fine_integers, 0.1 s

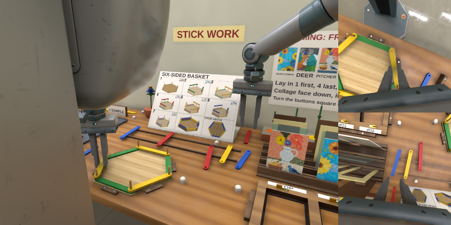R 592 -315 121, 0 0 -100, 19 98 0, 36. L 348 168 32, 0 0 -100, -30 95 0, 17. Base. Camera -237 -238 440, 91 25 -32, 26 -96 -1
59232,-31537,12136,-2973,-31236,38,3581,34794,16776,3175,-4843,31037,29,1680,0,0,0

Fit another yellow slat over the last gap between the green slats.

59253,-31557,12114,-2974,-31236,30,3581,34786,16756,2511,-4836,31036,10,0,4,20,-1
